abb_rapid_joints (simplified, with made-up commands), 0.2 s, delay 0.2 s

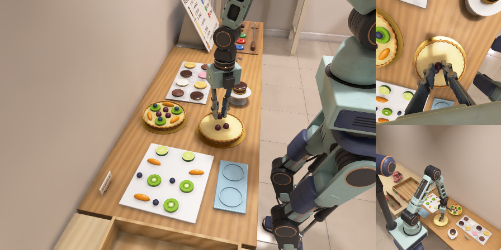R joints -5 38 -5 128 14 15 46, 393 1 75, -1 0 -100, -86 -52 0, 20. Torso joints 427. Base. Camera 336 775 678, 16 -74 -65, -97 -22 1
MoveAbsJ [-4.8,37.8,-5.4,128.2,13.8,14.9,46.1], v10, fine, tool0;
g_MoveTo 20.4;
Set_torso [426.9];
Set_base [0.0,0.0,0.0];

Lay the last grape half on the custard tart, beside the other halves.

MoveAbsJ [-4.9,37.9,-5.6,128.5,13.8,14.5,46.3], v10, fine, tool0;
g_MoveTo 19.4;
Set_base [-0.2,-0.2,0.0];
